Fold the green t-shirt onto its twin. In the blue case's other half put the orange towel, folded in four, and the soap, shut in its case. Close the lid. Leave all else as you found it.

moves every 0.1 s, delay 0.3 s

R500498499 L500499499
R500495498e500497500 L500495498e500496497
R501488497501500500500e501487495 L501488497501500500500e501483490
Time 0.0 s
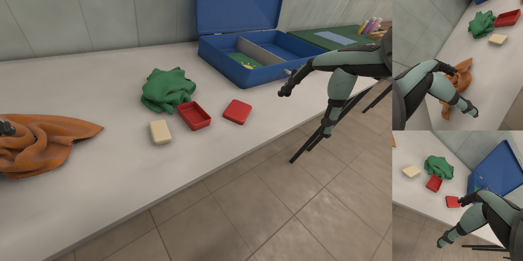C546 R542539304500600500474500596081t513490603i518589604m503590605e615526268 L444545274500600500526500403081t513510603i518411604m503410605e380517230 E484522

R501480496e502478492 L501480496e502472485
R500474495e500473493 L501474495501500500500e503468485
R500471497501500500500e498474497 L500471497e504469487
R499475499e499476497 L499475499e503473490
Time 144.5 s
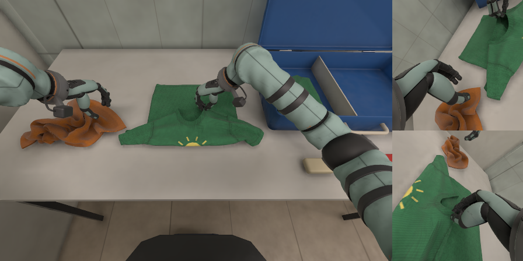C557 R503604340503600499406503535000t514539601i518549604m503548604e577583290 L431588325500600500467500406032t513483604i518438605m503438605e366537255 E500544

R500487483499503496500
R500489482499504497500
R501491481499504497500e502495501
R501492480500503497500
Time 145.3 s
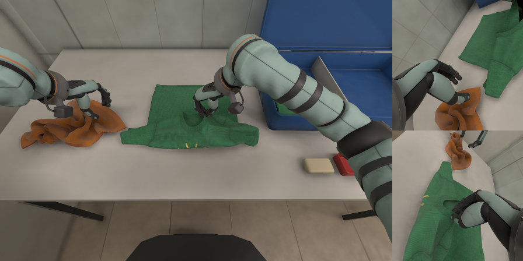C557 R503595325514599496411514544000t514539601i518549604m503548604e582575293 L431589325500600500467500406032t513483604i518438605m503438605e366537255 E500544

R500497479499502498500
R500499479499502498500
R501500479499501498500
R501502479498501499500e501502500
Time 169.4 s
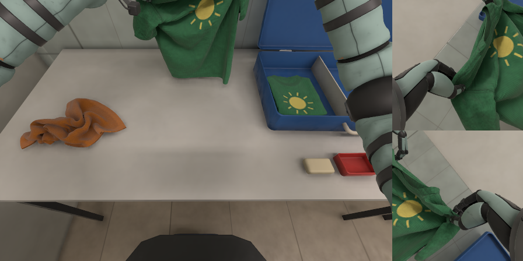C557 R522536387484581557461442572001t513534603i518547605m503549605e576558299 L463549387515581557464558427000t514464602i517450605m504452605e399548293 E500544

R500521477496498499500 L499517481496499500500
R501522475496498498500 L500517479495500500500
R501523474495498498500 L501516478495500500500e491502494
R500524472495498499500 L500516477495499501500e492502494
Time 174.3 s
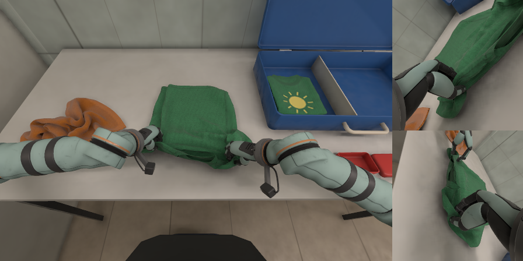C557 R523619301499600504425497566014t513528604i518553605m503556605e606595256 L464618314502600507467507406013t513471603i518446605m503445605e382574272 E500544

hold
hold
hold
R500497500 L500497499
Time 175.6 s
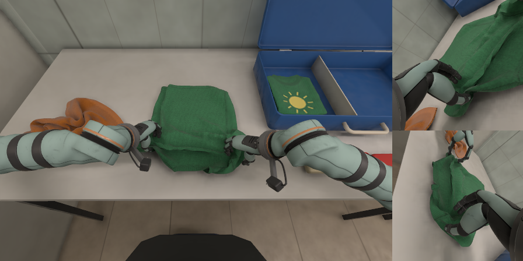C557 R524610301500600500423500564036t513515604i518564605m503564605e609586263 L463610313502600506467507406036t513485605i518436605m503436605e380567273 E500544

R526479511499500498500 L479478502497505502500
R521484508 L483484501497503501500
R513490505499500499500 L489490501498502501500
hold
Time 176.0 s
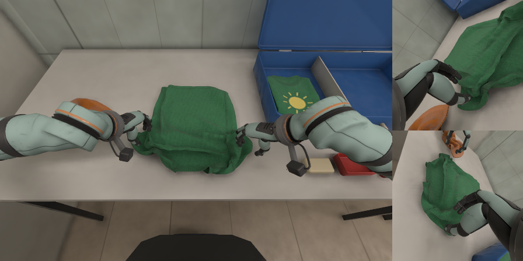C557 R535600306503600498423504563036t513515604i518564605m503564605e615576262 L454600314500600502460502408036t513485605i518436605m503436605e373556268 E500544

hold
hold
Rt500501500i500499500m500499500 L500499499500501500500t500498500m500501500
R498502499501501500500t500503500i500498500 L499503499500504499500t500497500
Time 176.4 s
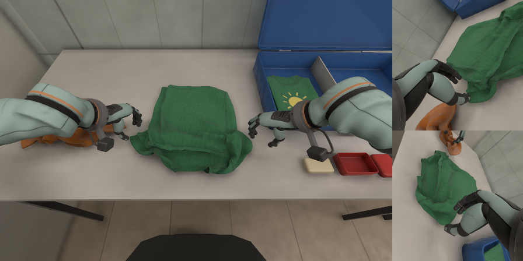C557 R538598308504600496423505563036t513515604i518564605m503564605e617573262 L451597315500600500459500409036t513485605i518436605m503436605e371552266 E500544

R496507499501502501500t500507499i500495499m500497499 L497507499501508499500t500493499i500503500m500502499
R494511498502502502500t500502500i500499500m500499500 L496511498501512500500t500499500i500500501m500501500
R492514498502502502500t500505499i500496499m500497499 L495513499501514500500t500496499i500503500m500502500
R491515498502503502500t500498501i500501501m500500501 L495515499501515499500t500502500i500501500m500501500
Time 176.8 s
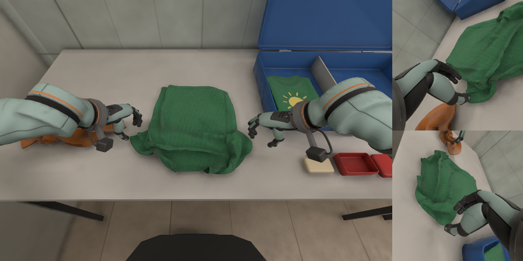C557 R537600308503600497424504565032t513517604i518562605m503563605e616575261 L450599315501600500453501412033t513483605i518436605m503437605e370553264 E500544

R491515498502503502500i500501500 L495516499501516499500
R492515498502503502500e492522493 L495514499501516499500
R494512499502503502500i500501500 L496512499501514499500m500499500
R495509499502502502500 L497509499501510500500
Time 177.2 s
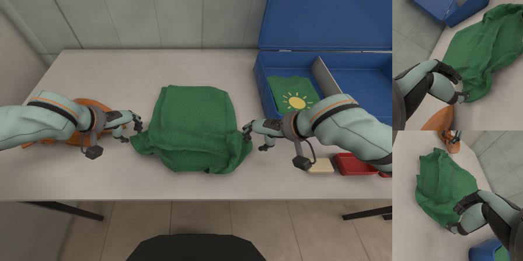C557 R534606308500600500426501567029t513519604i518560605m503561605e614582259 L448606315501600501436502423030t513481604i518438605m503439605e368555260 E500544

R497506498m500500499 L498506499500506500500
R499502498 L499502499500503500500
hold
hold
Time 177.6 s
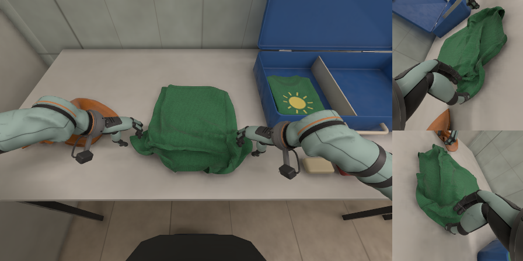C557 R531611307497600502428497570032t513517605i518562605m503562606e612588256 L447611315503600502423503436031t513482604i518438605m503438605e368556258 E500544

R503502502 L500502500
R506507505 L498507500
R507510505 L498510500
R506510504 L498511500
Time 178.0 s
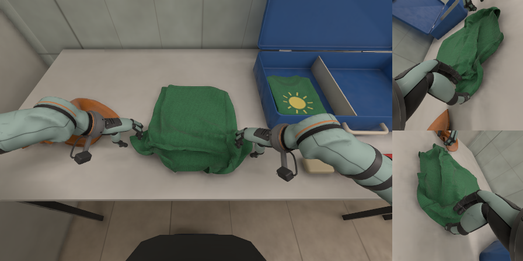C557 R531612307497600502428496570032t513517605i518562605m503562605e612589256 L447612315503600502422503438032t513482604i518438605m503438605e368556258 E500544

R503511502 L499511499
R501512500 L500511499
R500510499 L500510499
R500507499 L500507499
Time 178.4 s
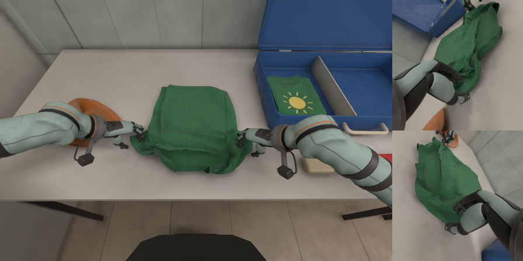C557 R534617310497600502428497570032t513517605i518562605m503562605e612590253 L446617315503600502422503438032t513482604i518438605m503438605e368559258 E500544

R500503499 L501503499
hold
L500500499
hold
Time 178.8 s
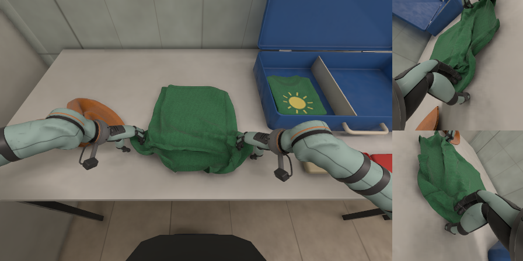C557 R534621310497600502428496570032t513517605i518562605m503562605e611592252 L446621315503600502422503438032t513482604i518438605m503438605e368562258 E500544

Rt500502500i500498500m500499501 Lt500499500i500501500m500501500
Rt500503500i500499500m500500501 Lm500500501
Rt500508499i500495500m500498500 Lt500494500i500504500m500502500
Rt501514497i500492499m500496499 Lt501488498i500508499m500504499
Rt501516496i500490498m500495498 Lt501484496i500510497m500505498
R500500499t500497500i500501500m500499500 Li500509498m500505499
Rt499494502i500501501m500500501 L500499499t499505502i500498501m500499501
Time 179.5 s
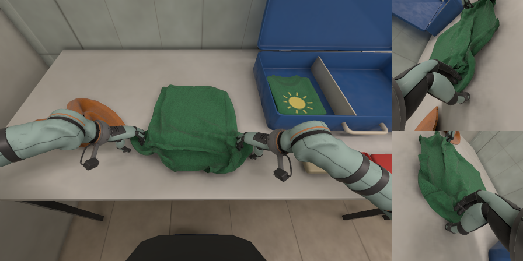C557 R534621310497600502428497570027t513521604i518559605m503561605e611592252 L446621315503600502422504438028t513480604i518440605m503439605e368562258 E500544

Rt499493502i500502501m500502501 Lt499509503
Rt500505499i500497499m500499500 Lt500502502i500499501m500500501
Rt501513497i500492498m500496499 Lt501490498i500506499m500503500
Rt501514496i500492498 Lt501487496i500508498m500505499
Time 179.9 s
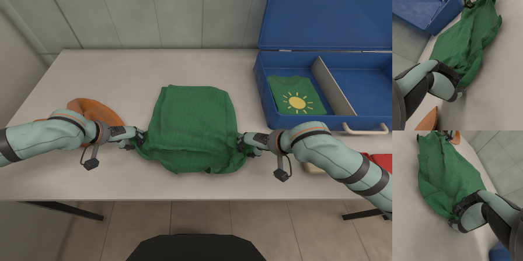C557 R534621310497600502428496570020t513524604i518555605m503558605e611592252 L446621315503600502422504438013t513471603i518447604m503443604e368562258 E500544

Rt501511496i500492498m500496499 Lt501487496i500508498m500505499
Rt501507498i500494499m500497500 Li500506498m500505499
Rm500497500
Rt501505499 Lt501494498i499505499
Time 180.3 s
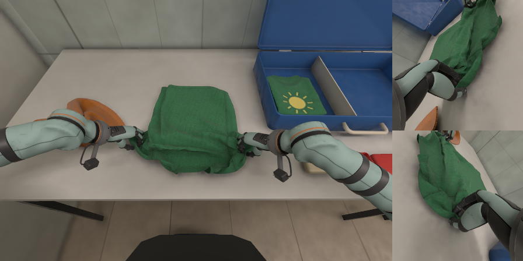C557 R534621310497600502428496570004t513535601i518549603m503554604e611593252 L446621315503600502422503438004t514465602i518451604m503446604e368562258 E500544

Rt501506498i499494498m500497500 Li499506499m500502500
Rt501507498i499493498 Lt501493498i499506498
Li500507498m500503500
Rm500498499 Lt501492497
Rt501508497i500492497m500497499 Lt501492497i500508497m500503499
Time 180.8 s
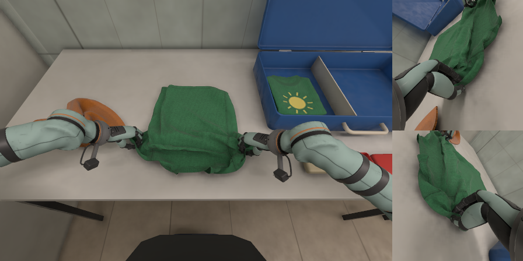C557 R534621310497600502428496570000t514536602i517548604m503550604e611592252 L446621315503600502422503438000t513464602i517451604m503450604e368562258 E500544

Ri500491497 Lt501491497
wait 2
R502496498t501509497 L499495497i499509497
R503491496 L498491496m500503499
R504488495 L497487494
R504487494m501497499 L496486492t501491496
R505488493 L497489491t501490496
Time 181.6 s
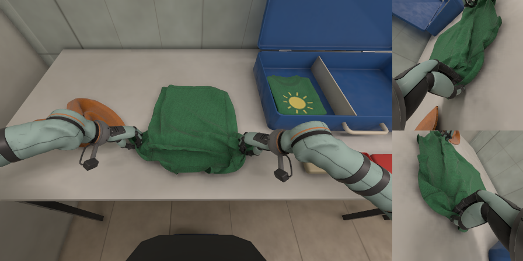C557 R534620309497600502428497570000t514536602i518548605m503549604e612591251 L445620314503600502422503438000t514463602i518451605m503451604e368560257 E500544

R505491493i499490496 L496493491
R505496493t500509496m500497499 L496496490500499500500
R505500492500498499500e503500493 L496499489500497500500
R505502491499496499500 L496501486500495500500m501503499
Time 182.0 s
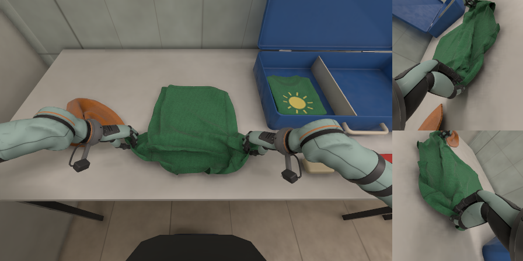C557 R536615307497600502428496570000t514536602i518548605m504549604e615587251 L443615311503600502422504438000t513464602i517451605m503451604e366555254 E500544

R505502490499495499500 L496502484500493500500
R505502491499495499500 L496503485500492500500
R505502492499495499500 L497503487500493500500
R504502494499496499500 L498502490500494500500
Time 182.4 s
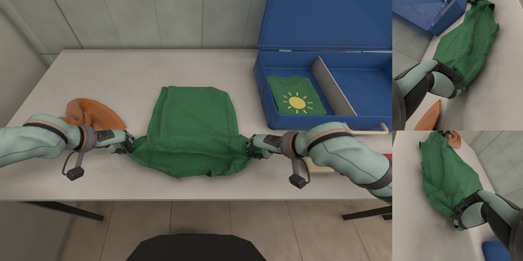C557 R539616303499600502425498566000t514536602i518548605m504549604e617586247 L442616305503600503427504432000t513464602i517451605m504451604e364553250 E500544

R502501495499497499500 L498500493500496500500
R501500497 L499499496
hold
hold
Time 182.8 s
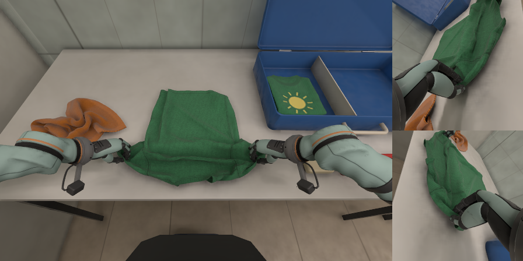C557 R540617301500600500421500562000t514536602i518548605m504549604e618585246 L440617301502600503433504426000t513464602i517451605m504451604e363553246 E500544

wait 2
R500501499 L500501499
R500502499t500503499i499496498m500501500 L500503499t500497498i500505498m500499500
R501498499t499491501i500505500m500507501 L499498498t500509501i500495500m500493501
R502491499t499483502i500512500m500511501 L498491498t499517502i501489501m500489501
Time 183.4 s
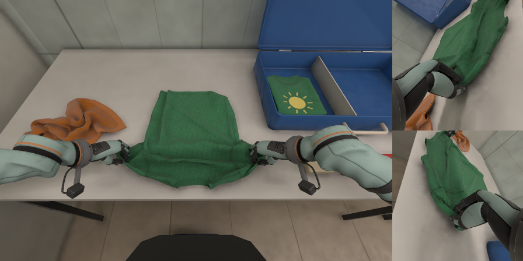C557 R540618300500600500421500561000t514536602i518548605m504549604e618585245 L440617301502600503433504425000t513464602i517451605m504451604e363554246 E500544

R502485498t499481502i500513501m500510501 L498485498t499519502i501487501m500489501
R502482498t500487501 L498482498t500513501m500493500
R502484498i500504500 L498484498i500497500
R502488499t500498500 L498488498t500501500
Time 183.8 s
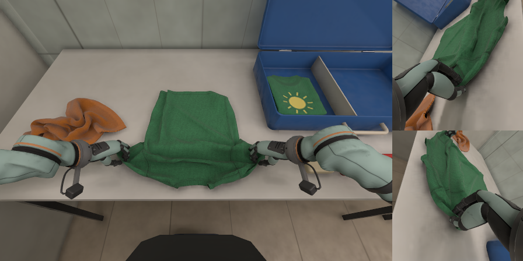C557 R541616300500600500421500561016t513527604i518555605m504556605e619582246 L440616300502600503433504425016t513473604i518445605m504444605e362551245 E500544

R501493499 L499493498
hold
hold
R499496504t500499500i500502500m500502500 L501495506500498500500t500502500i500498500m500498500
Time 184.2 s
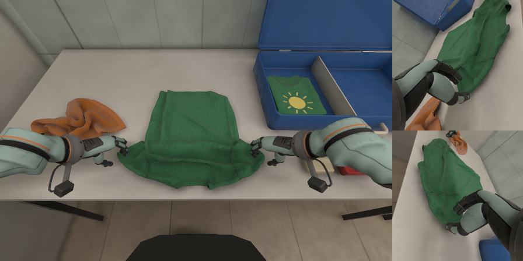C557 R542610300500600500421500561030t513518604i518561605m504560605e621578247 L439610300502600503433504425030t513482604i518439605m504439605e362545244 E500544

R497492510 L503492513500496500500
R495491514500501500500 L505492518500495500500
R495491517500502500500t500499500e492504517 L506491522500494500500
R494490519 L506490525500493500500
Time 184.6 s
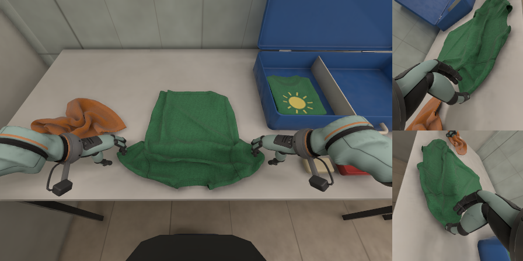C557 R541609302500600500421500561032t513517604i518562605m504561605e620578250 L439609302502600503435504424031t513482604i518439605m504438605e363547246 E500544

R493490521501502500500 L507490527501493500500
R493490523 L508490528501493500500
R493491524500502500500 L508491529500493500500
R493491525 L508492531501493500500
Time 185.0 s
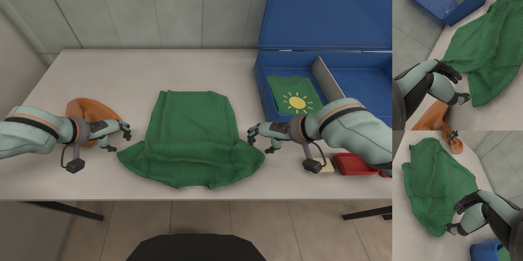C557 R538606310500600500422500563034t513516604i518563605m504562605e616578258 L442605313502600502443503418034t513484604i518438605m504437605e366552255 E500544

R493492525501502500500 L509493531501492500500
R493494524 L509494529501493500500
R493496524501502501500 L509495528501494500500
R493499525e483507516 L509498529501494500500
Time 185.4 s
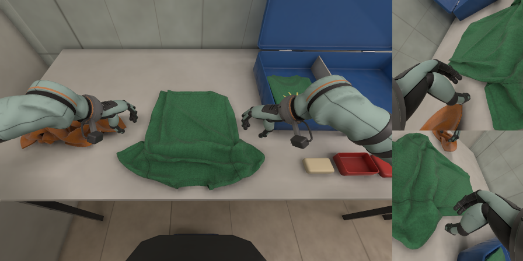C557 R535602321500600499424501565034t513516604i518563605m504562605e611577268 L445602326502600503452503412034t513484604i518438605m504437605e372557266 E500544

R493501527501501500500e481508517 L510501531501494500500
R492504530501502500500e479506517 L511504533501493500500e524508524
R491506532e478506516 L512506535500493500500
R492507532502501501500 L513507536501494500500
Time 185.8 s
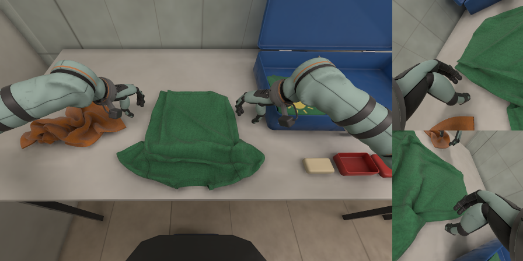C557 R532602333500600500425500566034t513516604i518563605m504562605e604579275 L449601340502600503461503408034t513484604i518438605m504437605e380561276 E500544

R492508532502502501500 L513509536501494501500
R492509532 L513509535501494500500
R493509530502502501500 L512509532501494500500
R493508525 L510509527501495500500
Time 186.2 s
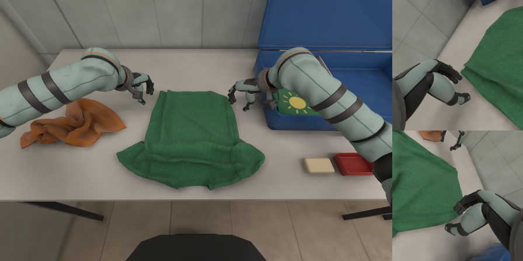C557 R528605347499600500427499568034t513516604i518563605m504562605e594581282 L455605356501600502470503405034t513484604i518438605m504437605e392565286 E500544

R495506521 L509507522501496500500
R497504515 L506504516
R498502508501501500500 L503502510502499500500
R498500503 L502500504501499500500
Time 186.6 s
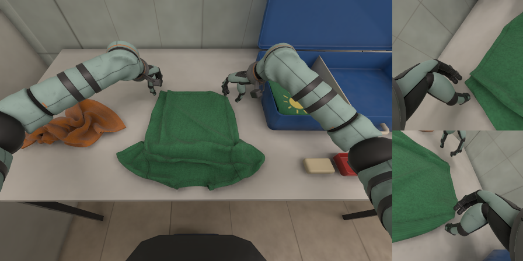C557 R524610361498600501428498569034t513516604i518563605m504562605e585581287 L460610371501600502479502402034t513484604i518438605m504437605e404567292 E500544

hold
hold
L500499499501500500500
hold
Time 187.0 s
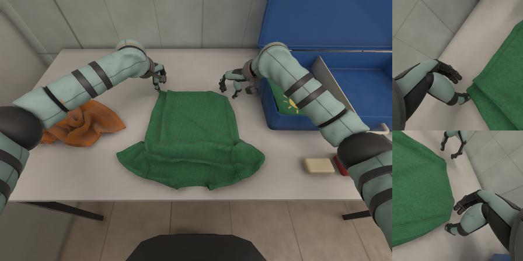C557 R524611364498600502429497570034t513516604i518563605m504562605e583581288 L461611374501600503480503402034t513484604i518438605m504437605e407568293 E500544

hold
hold
hold
R500497499
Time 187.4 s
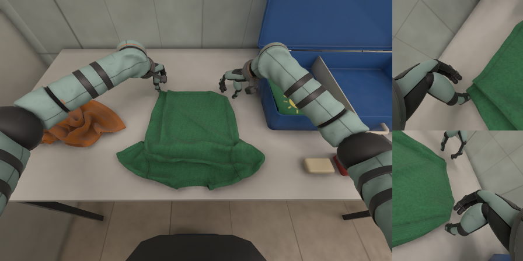C557 R524611364498600502429497570034t513516604i518563605m504562605e583581288 L461611374501600503480503402034t513484604i518438605m504437605e407568293 E500544

hold
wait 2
R499503499 L499502499
R498507498 L498506499
R498509498 L498509499
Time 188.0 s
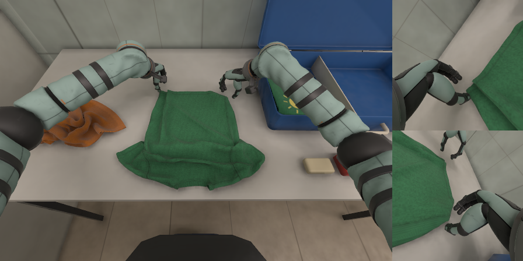C557 R524611364498600502429497570034t513516604i518563605m504562605e583581288 L461611374501600503480503402034t513484604i518438605m504437605e407568293 E500544

R498510499 L498511499
R499512499 L499512499
R500512498 L500511499
R500510498 L500510498
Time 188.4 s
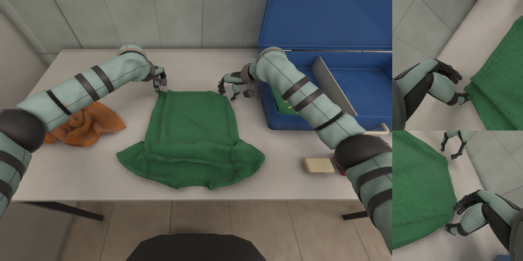C557 R523615364498600502429497570034t513516604i518563605m504562605e582583288 L461616374501600503480503402034t513484604i518438605m504437605e407570293 E500544

R500507499 L500508498
hold
hold
hold
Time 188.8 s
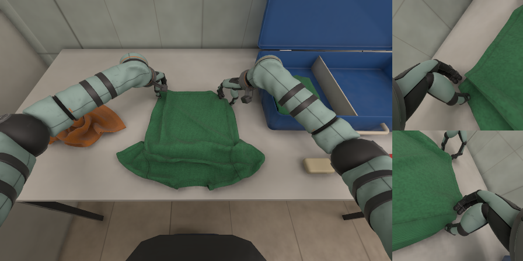C557 R523621364498600502429497570034t513516604i518563605m504562605e581585287 L461620374501600504480504402034t512484604i518438605m504437605e408572292 E500544

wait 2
R500499499i500499500 Li500501500
Rt500506499i500497500m500497499 Lt501495500i500504500m500501500
Rt501513498i500493499m500495499 Lt500498500i500503500m500502500
Rt501517496i500490498m500494498 Lt500497500m500501500
Rt501514497i500491498m500495499 Lt501491499i500506499m500503500
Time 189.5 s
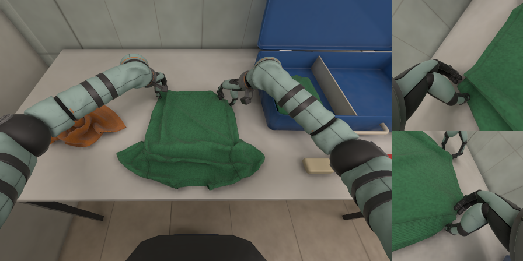C557 R523621364498600502429497570033t513517604i518562605m504562605e581586287 L461621375501600503480503402033t512483604i518439605m504437605e408572293 E500544

Rt500507498m500496499 Lt501500500i500501500m499500500
Rt500505499i500496500m500496500 Lt501495499i500504499m500502499
Lt501491498i500507498m500504499
Rt500501500 Lt501486497i499510497m500506499
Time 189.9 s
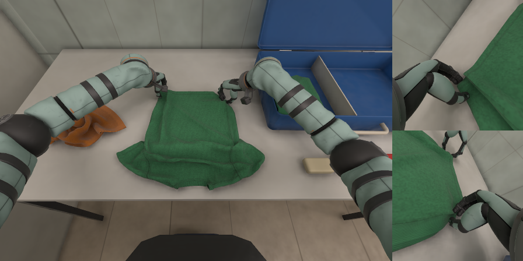C557 R523621364498600502429497570008t514533601i518552603m504555604e581586287 L461621375501600503480503402024t513478604i518443605m503439605e408572293 E500544

Rt500498501 L500500499
Rt500502500i500497499m500497500 Lt501491498i500506499m500504500
Rt500502500i500497500 Li500504500m500503500
Rt500505499i500496499m500497500 Lt500495498i500505499m500503499
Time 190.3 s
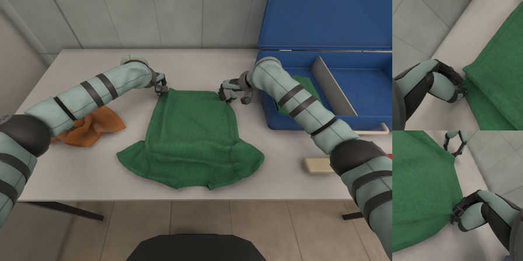C557 R523621364498600502429497570005t513534601i518551604m504553604e581586287 L461621374501600503480503402008t514468602i517451603m503444604e408573292 E500544

Rt501506498i499496499m500497499 Lt500494498i500506498m500503499
Rt501506498i499495498m500497499 Lt500493498i500506498m500503499
Rt501506498
Rm500498500 Li499506498m500502500
Ri500494498 Lt501493497i499507498
